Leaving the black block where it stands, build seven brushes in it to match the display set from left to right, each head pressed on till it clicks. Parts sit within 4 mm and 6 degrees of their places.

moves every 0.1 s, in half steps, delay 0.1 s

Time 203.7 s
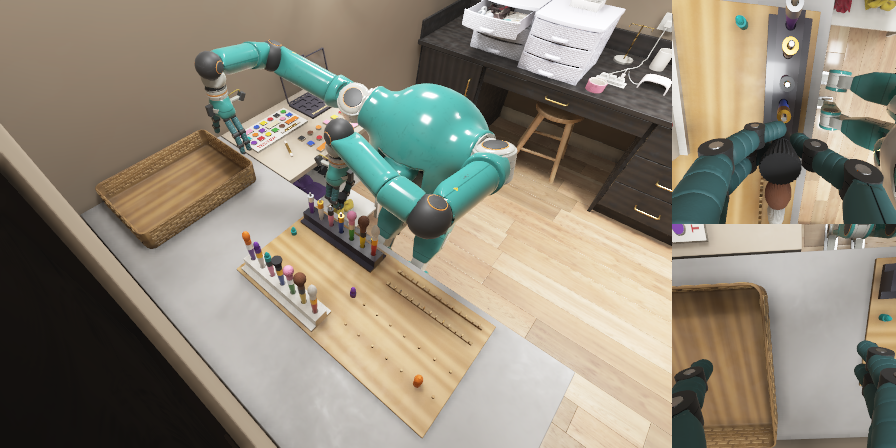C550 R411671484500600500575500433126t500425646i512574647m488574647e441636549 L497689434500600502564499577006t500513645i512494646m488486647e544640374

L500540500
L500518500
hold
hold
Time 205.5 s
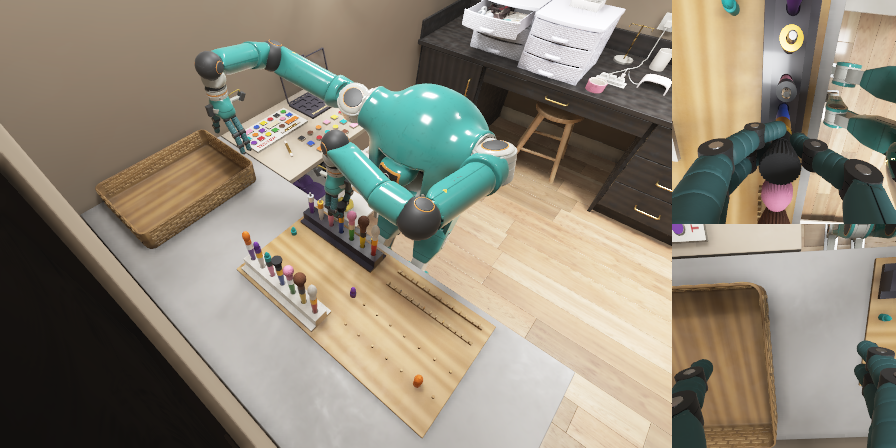C550 R411671484500600500575500433126t500425646i512574647m488574647e441635549 L497698434504600496564501577006t500513645i512494646m488486647e540645377

L500512500t500484492m500519491
L500514500t500482491i500509496m500521490
L500514500t500480490i500510495m500522489
L500514500t500479489i500511495m500523489
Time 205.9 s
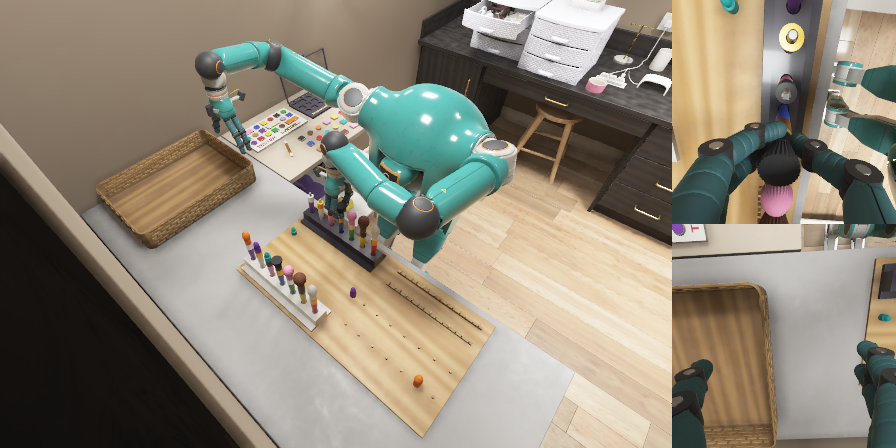C550 R411671484500600500575500433126t500425646i512574647m488574647e441635549 L497699434504600495564501577005t500512644i512494645m488487646e539645377

L500514500501500498500i500510496
Li500509497
hold
hold
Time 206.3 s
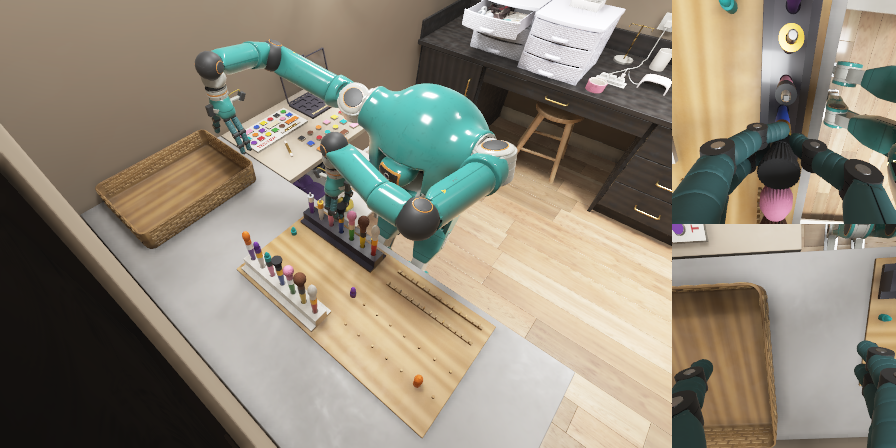C550 R411671484500600500575500433126t500425646i512574647m488574647e441635549 L497700434505600495564501577003t500512644i512497644m488486646e539646377

L500504500496500489500t500489496i500503499m500513495
L500498500493500481500t500501500i500498500m500501500
L499498502493500486500t500502500i500496500m500499500
Lt500503500i500495501m500499500
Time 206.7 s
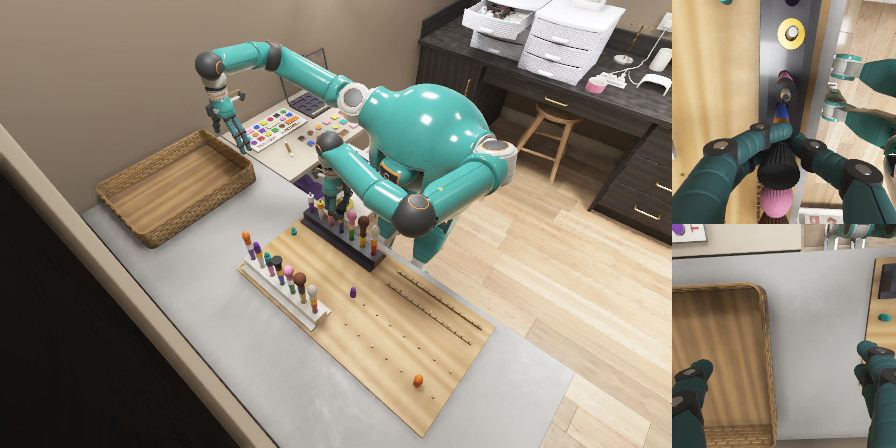C550 R411671484500600500575500433126t500425646i512574647m488574647e441636549 L497700434512599493564498577003t500512644i512499644m488485647e537645380

Lt500504500i500494501m500498499
L501502498502500501500t500508501i500484502m500494500
L501516498503502505500t500514501i500473502m500486499
L501532498508504509500i500470501m500486499
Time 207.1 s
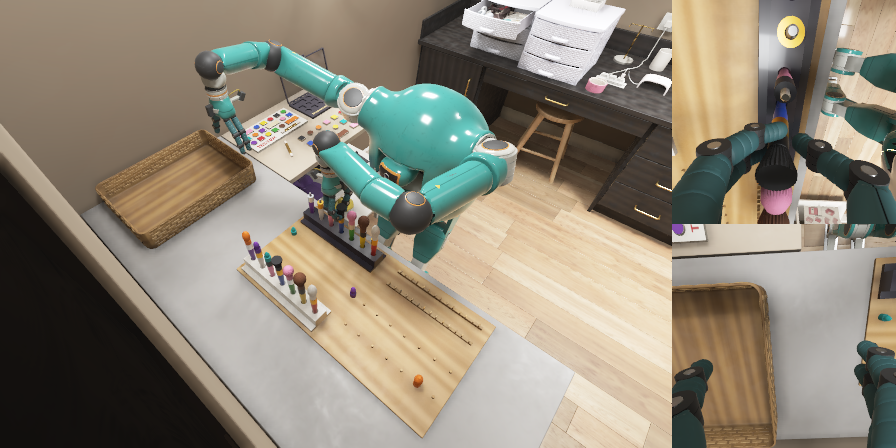C550 R411670484500600500575500433126t500425646i512574647m488574647e441635549 L497700434513599491564498577014t500517644i512493644m488480647e536645381

L498542499508504512500i500486501m500494500
L497548500508504512500i500498500m500500501
L493546505510504513500m500503500
L492540506508502512500m500502500
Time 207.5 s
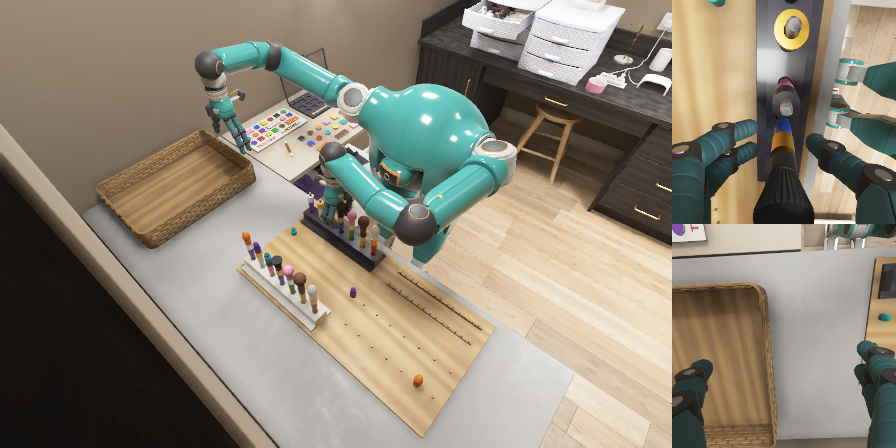C550 R411670484500600500575500433126t500425646i512574647m488574647e441635549 L497709434505600497566499575042t500529645i512469646m488470647e539651377

L495530503505502507500
L499522502
L499518502
L500520500
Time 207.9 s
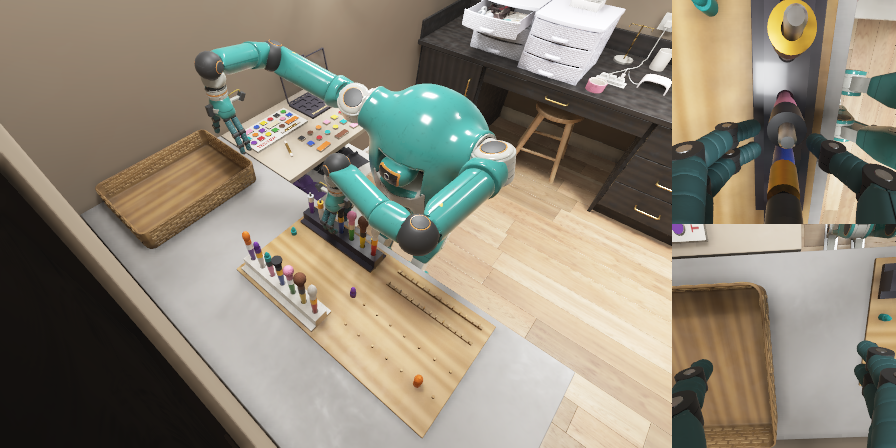C550 R411670484500600500575500433126t500425646i512574647m488574647e441635549 L495715435500600501567500574041t500529645i512471646m488471647e541656375

L501524498
L501528498
L501528498
L503528500
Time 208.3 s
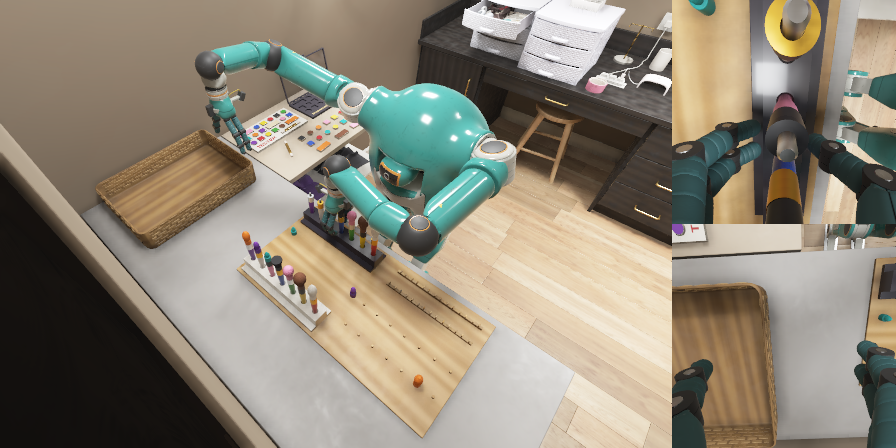C550 R411671484500600500575500433126t500425646i512574647m488574647e441635549 L495717435499600501567500574041t500529645i512471646m488472647e540657375

hold
L504528498
hold
hold
L504498498
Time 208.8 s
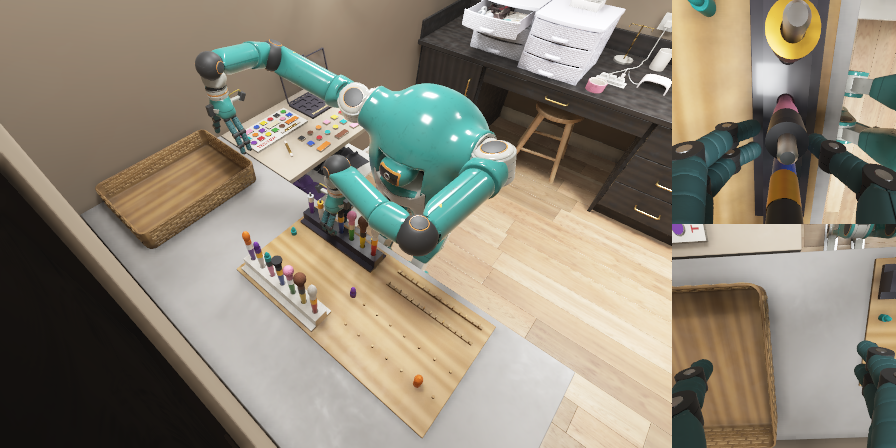C550 R411671484500600500575500433126t500425646i512574647m488574647e441636549 L495717435499600501567500574041t500529645i512471646m488472647e540657375

L503466497
L498428499
L497404500
L487402503e497438510
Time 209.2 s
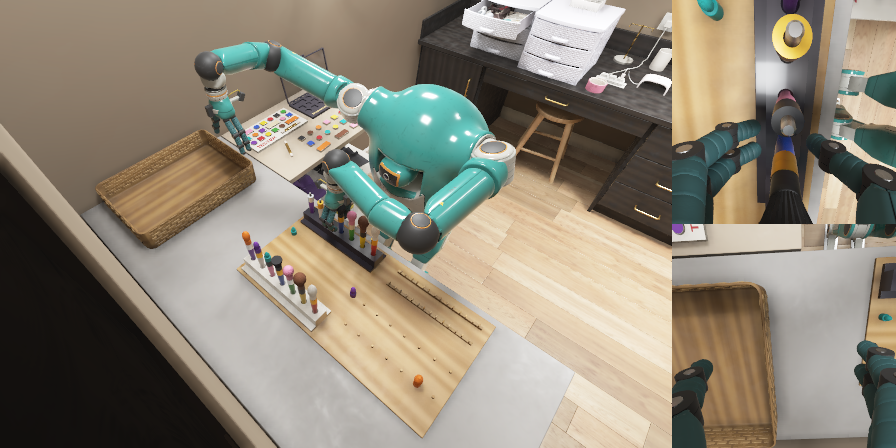C550 R411671484500600500575500433126t500425646i512574647m488574647e441636549 L495709435500600501567500574041t500529645i512471646m488472647e540653375

L471408504500498500500t500497500i500503500m500504500e491438521
L445426506t500496500i500504500m500505500e475454536
L425444508t500496500m500505500
L414458509t500496500i500504500m500505500
